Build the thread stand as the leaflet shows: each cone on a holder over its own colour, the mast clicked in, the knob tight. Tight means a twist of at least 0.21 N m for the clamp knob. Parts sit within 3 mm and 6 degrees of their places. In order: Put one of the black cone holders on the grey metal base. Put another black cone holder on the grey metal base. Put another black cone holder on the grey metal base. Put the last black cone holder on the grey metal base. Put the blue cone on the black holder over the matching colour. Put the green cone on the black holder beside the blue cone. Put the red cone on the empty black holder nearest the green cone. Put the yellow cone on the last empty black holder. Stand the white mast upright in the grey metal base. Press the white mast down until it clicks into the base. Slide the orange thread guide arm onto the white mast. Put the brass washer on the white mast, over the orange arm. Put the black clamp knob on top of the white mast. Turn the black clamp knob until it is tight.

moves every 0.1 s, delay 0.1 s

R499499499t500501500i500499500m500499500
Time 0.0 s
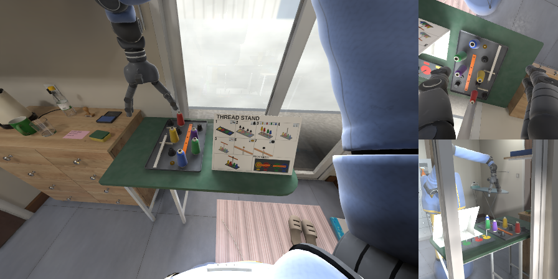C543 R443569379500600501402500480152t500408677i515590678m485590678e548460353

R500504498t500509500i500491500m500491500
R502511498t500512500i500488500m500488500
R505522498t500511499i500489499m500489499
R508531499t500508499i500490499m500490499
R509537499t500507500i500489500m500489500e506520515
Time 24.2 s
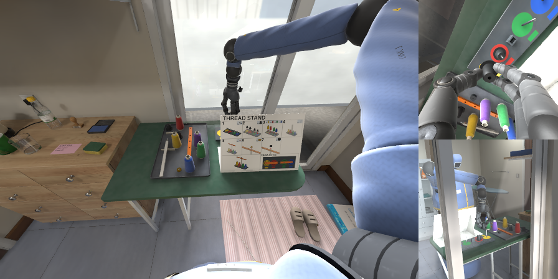C543 R537615440500600500555501417019t500479676i515520678m485520678e613498364

R554499495t500513495i500490496e535504483
R554500495e534506483
R554502495e533508483
R554505495e532509483
R554507495e530510483
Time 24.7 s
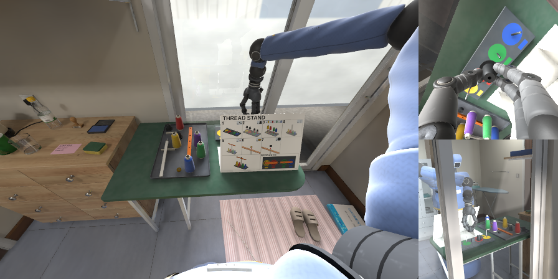C543 R566616439500600500555500417019t500478676i515520678m485520678e633501354

R551506496e527509483
R541505496e521508487
R528503496e514507492
R514501498e506504497
hold
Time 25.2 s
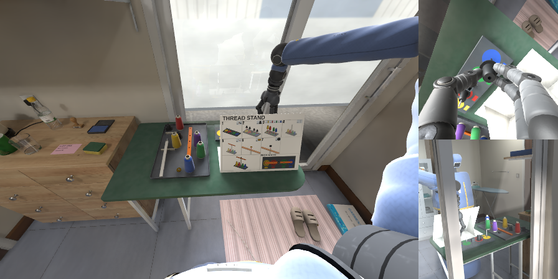C543 R588620437500600500555500417019t500478676i515520678m485520678e643504347

hold
hold
hold
hold
hold
R498497499
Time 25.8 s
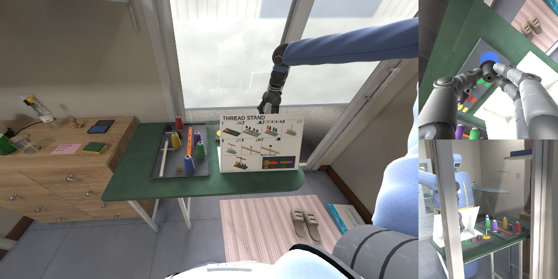C543 R589620437500600500555500417019t500478676i515520678m485520678e643503347

hold
hold
hold
R500500497498500501500
R500502497497500502500
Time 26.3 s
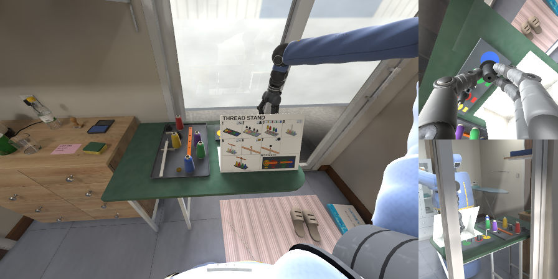C543 R588620437500600499555499417019t500478676i515520678m485520678e643503348

R500504498498500501500
R500505498
R499506498
R499508498
R499515498
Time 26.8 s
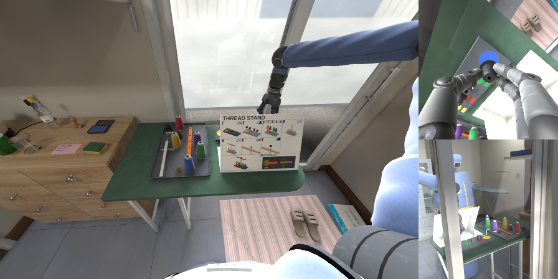C543 R589624437499600497555498417019t500478676i515520678m485520678e642506349

R500523499e502522507
R500530499e503528508
R500533498e502527508
R500525498
R499515498
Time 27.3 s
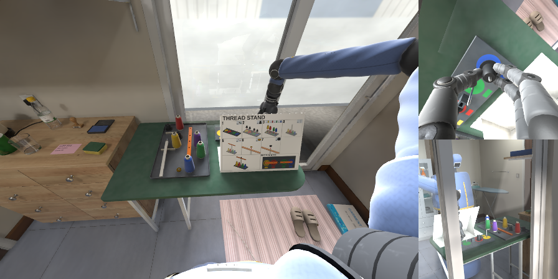C543 R589639437499600496555498417019t500478676i515520678m485520678e643516351

R499505499t500515494i500488496m500487495
R499500499t500513495i500490496m500488496
Rt500514494i500489496
Rt500513495i500490496
Rt500510497i500492498m500491497
Rt500503499i500497499m500497499
Rt500499500i500501500m500501500
Rt500498500i500502500m500502500
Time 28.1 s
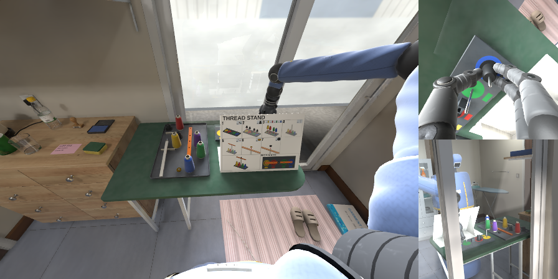C543 R589641437499600497555498417022t500477677i515521678m485521679e644517352

Rt500497500i500503500m500503500
Rt500496500i500504500m500504500
Rt500489500i500512500m500512500
Rt500492500i500510500m500510500
Ri500507500
hold
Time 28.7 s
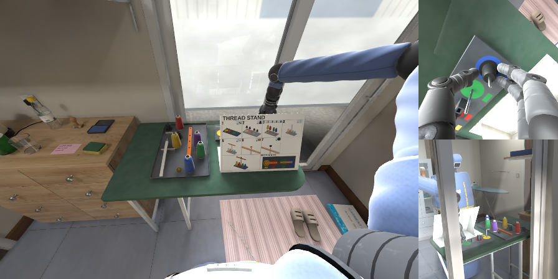C543 R589641437499600497555498417042t500467677i515531678m485531679e644517352

R499496499
R499487499
R497476498
R488464498500499500500
R477458498500497500500e487481504
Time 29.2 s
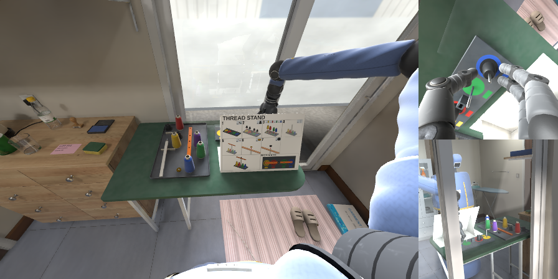C543 R588634436499600497555498417044t500466677i515532678m485533679e644513350

R462465498500494500500e479481510
R451477497500493499500e474486515
R445487496500493499500e470491519
R444491496500492500500e469493519
R445493496500492501500e468495519
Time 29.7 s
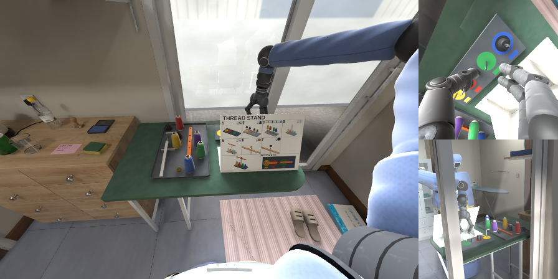C543 R565621435500600498564498424044t500466677i515532678m485533679e630504357

R445494496500492501500
R444495496500492500500
R444496496501492500500
R443497496501492501500e464498517
R444498496500492501500e462497516
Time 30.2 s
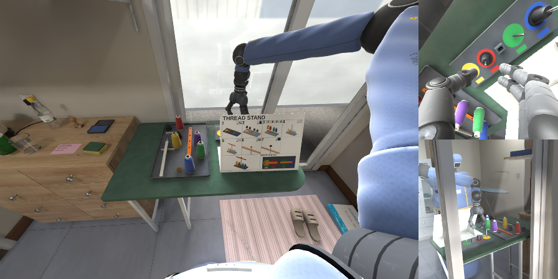C543 R536619434500600498575499434044t500466677i515532678m485533679e612501366

R444499496500492500500
R445501496501492500500
R444502496501492501500
R445503496501493501500
R444503496501493501500e455503512
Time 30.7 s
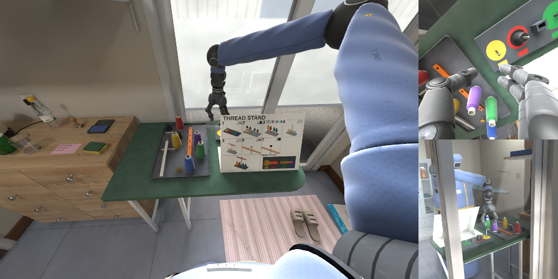C543 R506620432500600498584499446044t500466677i515532678m485533679e589501374

R444503497501492500500
R445504496501492500500
R445505496501492501500
R445508496501492501500
R446510496501492501500
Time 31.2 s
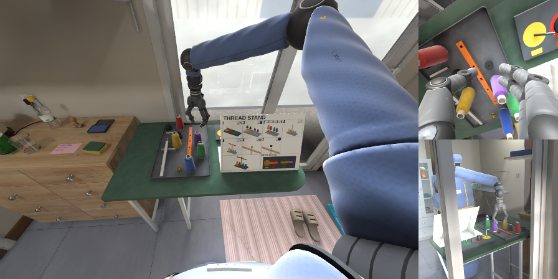C543 R477623430500600499591499459044t500466677i515532678m485533679e564503378

R446513496501492500500
R449514496501493500500e450513503
R459512497501495501500e460512502
R471508497501496501500e473510501
R486503498e486507501
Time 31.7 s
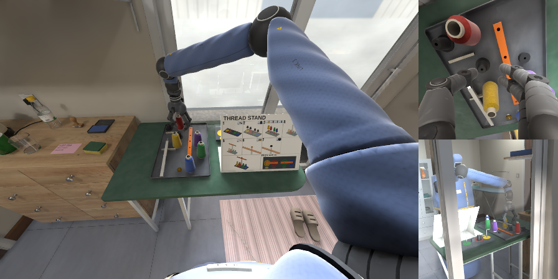C543 R452631429501600500595499470044t500466677i515532678m485533679e542508379

R495500499
hold
hold
R500506499
R500513499
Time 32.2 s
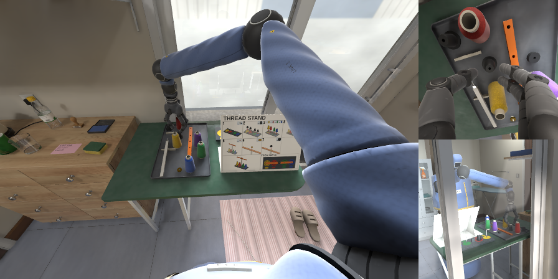C543 R449632429500600501596500472044t500466677i515532678m485533679e541510379

R500520499
R500523498
R500521498
R499516499
R499508499
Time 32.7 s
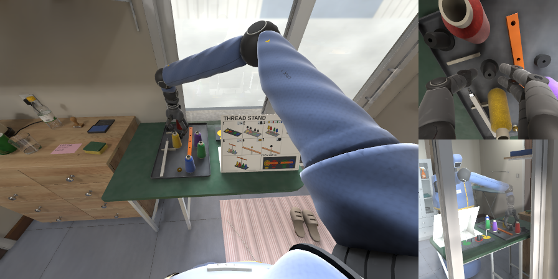C543 R450643429500600500596500472044t500466677i515532678m485533679e540517381

hold
hold
Rt500504500i500496500m500495500
Rt500505500i500495500m500494499
Rt500505500m500494500
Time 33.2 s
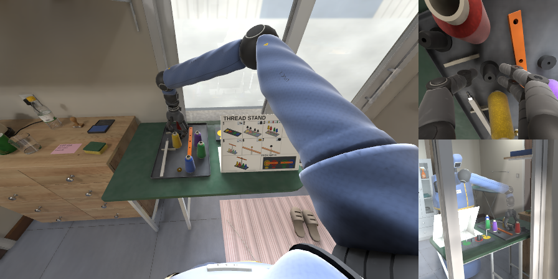C543 R449644429500600500596500472040t500468677i515531678m485531679e540517381

Rt500505500i500495500m500494500
Rt500505500i500495500m500495500
Rt500505500i500495500m500494500
Rt500505500i500495500m500494500
Rt500505500i500495500m500495500
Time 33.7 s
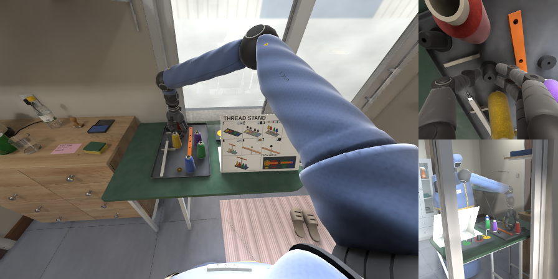C543 R449644429500600500596500472025t500476677i515523678m485522678e540517381

Rt500501500i500495500m500499500
Ri500495500
Rt500506498i500498499m500495498
Rt500514495i500493497m500489496
Rt500516494i500492496m500487496
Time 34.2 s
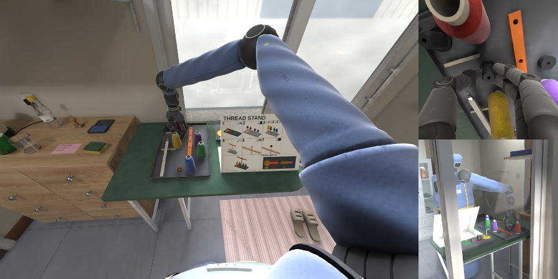C543 R449644429500600500596500472021t500477677i515520678m485521678e540517381

Ri500491496
R500497498
R501488499i500491497
R505477499
R518467500500502500500
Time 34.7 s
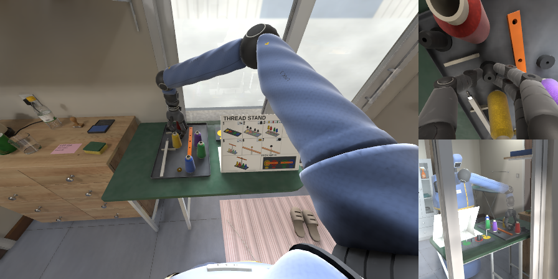C543 R450641429500600501596500472019t500479676i515520677m485520678e542514380

R532463501499504500500
R543466501499505500500t500514495i500490497
R548473502500505500500t500516494i500488496m500486495e541483495
R551480502500505499500t500518493i500487496m500484494e542486494
R552483502499505499500t500519492i500486495m500483494e543490494
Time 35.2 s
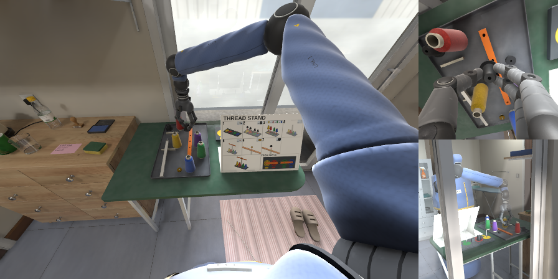C543 R470625430499600501594501465019t500479676i515520677m485520678e564503378

R552484502499506499500e543492493
R553485502500506499500e543494492
R554486502500506499500e544495490
R554487502499505500500e542496489
R554489502499505500500e540498489
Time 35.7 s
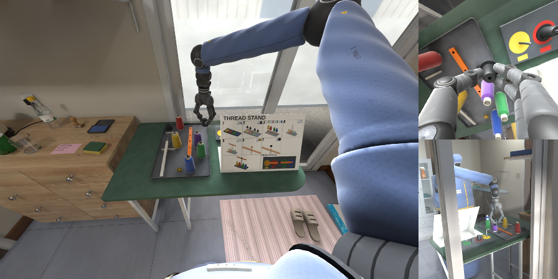C543 R499618432500600501589501455018t500479676i515520678m485520678e589498373

R554492501500506499500e540500488
R554494502500506499500e539501487
R555496502500506499500e538503487
R555497502500506500500e538504486
R555499502500506500500
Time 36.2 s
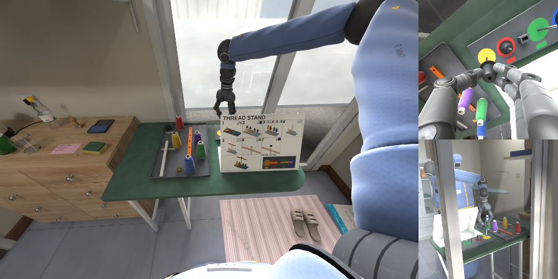C543 R529615434500600500584501446018t500479676i515520678m485520678e612498365

R555501502500506499500
R554504502500506499500
R553507502500505499500
R551509501500505499500e527510487
R542507501500505499500e521507489
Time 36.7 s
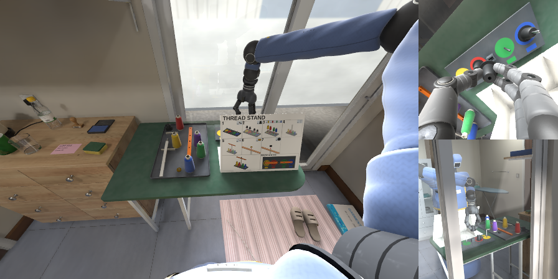C543 R558618436500600500578500437018t500479676i515520678m485520678e630502356

R529504500e514506493
R514501500
R504500499500501499500
hold
hold
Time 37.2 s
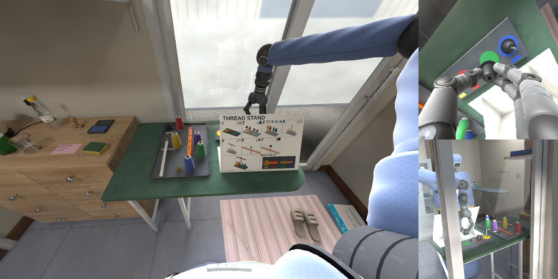C543 R569620436500600500575500434018t500479676i515520678m485520678e634504354

R499500500499500500500
R500503501498500500500
R500506500498500500500
R499508499
R499514499
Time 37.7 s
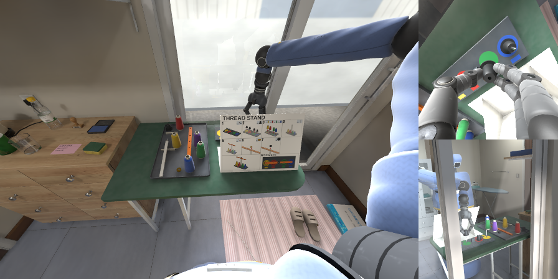C543 R569623437500600497575498434018t500479676i515520678m485520678e633505356

R500521498
R500529498
R500533499e497517508
R500528499e496515508
R499516499e501517505
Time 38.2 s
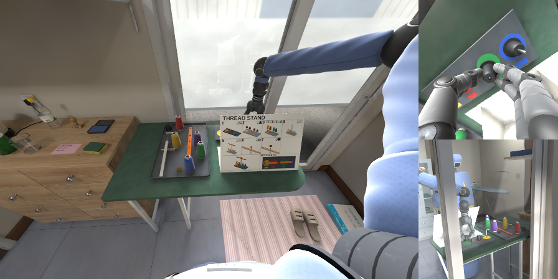C543 R570637437500600497575498434018t500479676i515520678m485520678e632512359

R499506498e503515503
hold
R499498499
hold
Rt500514495i500490496m500487495
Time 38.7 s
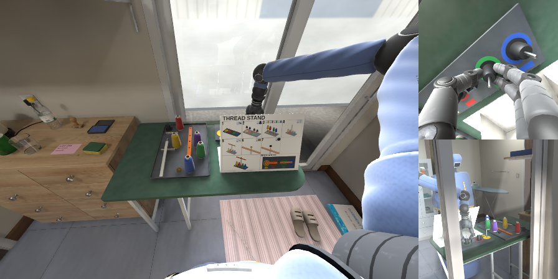C543 R570641437500600498575498434018t500479676i515520678m485520678e633515359

Rt500505499i500496499m500496499
Rt500499500i500501500m500501500
Rt500498500i500502500m500502500
Rt500497500i500503500m500503500
Rt500496500i500504500m500504500
Rt500489500i500511500m500511500
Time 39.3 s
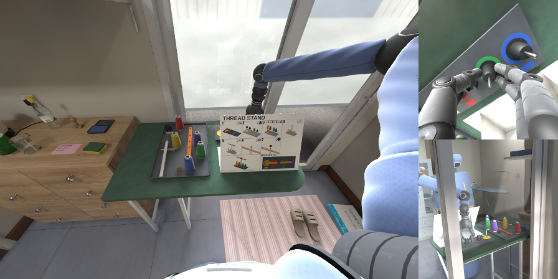C543 R569641437500600498575498434026t500475677i515523678m485524679e633515359

Rm500509499
Rt500494500i500507500
Rt500498500
R499496499
R499487499
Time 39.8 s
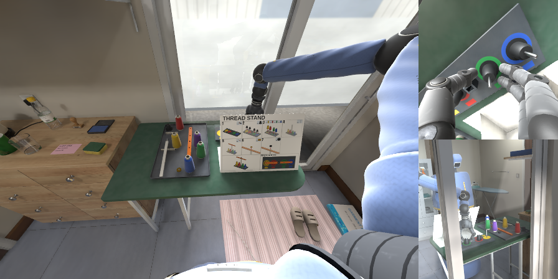C543 R569640437500600498575498434044t500466677i515532678m485533678e633515359

R497476499
R490464499
R480457501500501499500
R466461503500502499500e476482509
R454471504500503500500e469486514
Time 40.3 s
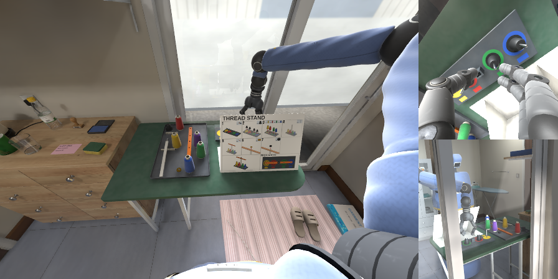C543 R561623438500600498574499433044t500466677i515532678m485533678e628507359

R449480505e464491518
R447486505500502500500e462495519
R446490505500503500500e461498519
R446493504500503500500e459500519
R445494504500503500500e458501518
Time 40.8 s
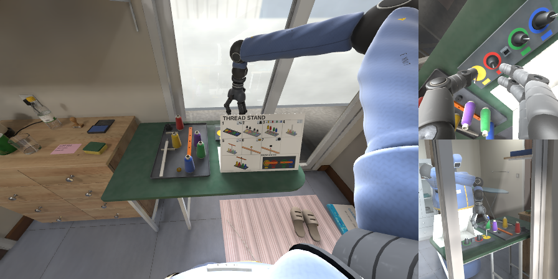C543 R533616440501600498570498429044t500466677i515532678m485533678e608502368

R445494505501503500500e458501516
R446494505501503501500
R446494505501503501500
R445494505
R445495504501502500500e451502511
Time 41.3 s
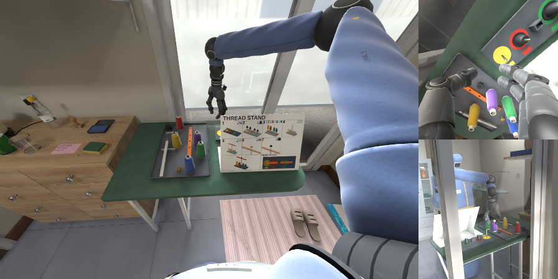C543 R505614443500600498567499425044t500466677i515532678m485533678e585503375

R445495504501503500500e446492506
R445494505501503500500e445494505
R446494505501503500500e447501505
R446496505501503501500
R446497505501503501500
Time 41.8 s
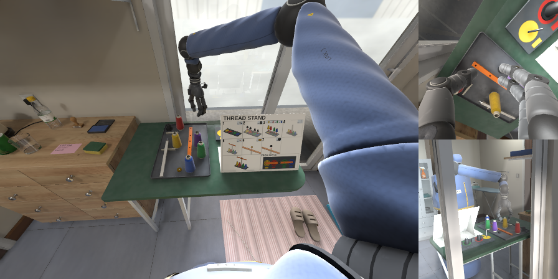C543 R475612446500600499562499422044t500466677i515532678m485533678e557501377

R446497504501503500500
R445501504501503500500
R447508504501502500500
R451518504501502500500
R454527504501502500500
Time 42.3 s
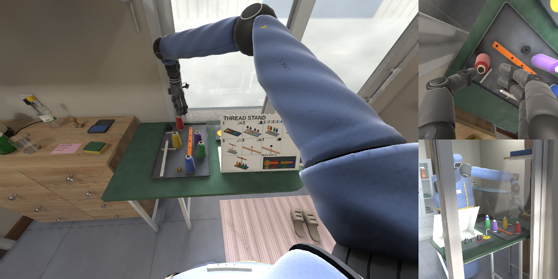C543 R448616449500600499558499419044t500466677i515532678m485533678e528509377

R457532504501502500500
R460531503501502501500
R467525502501502501500
R477518501
R489508500502501500500
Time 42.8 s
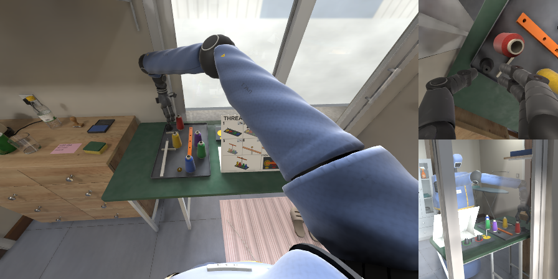C543 R429630451500600499556499417044t500466677i515532678m485533678e506524373

R497502499
hold
hold
hold
R499499498
hold
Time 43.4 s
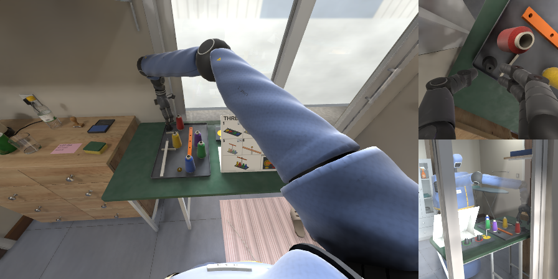C543 R428631451500600500555500417044t500466677i515532678m485533678e505524373

R500500497
hold
hold
hold
R500506499
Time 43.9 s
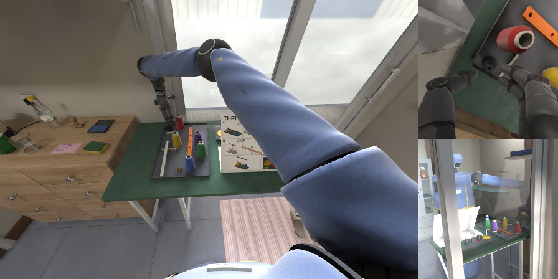C543 R428632451500600501555501417044t500466677i515532678m485533678e506524373

R500513498
R500520498
R500522499
R500521498
R499516498500500500500
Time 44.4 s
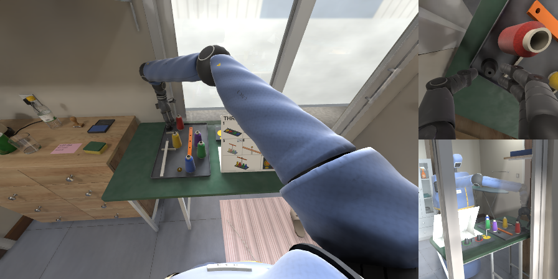C543 R428641451500600500555500417044t500466677i515532678m485533678e505531374

R499507498
R500501498
hold
Rt500505500i500496500m500496500
Ri500495500
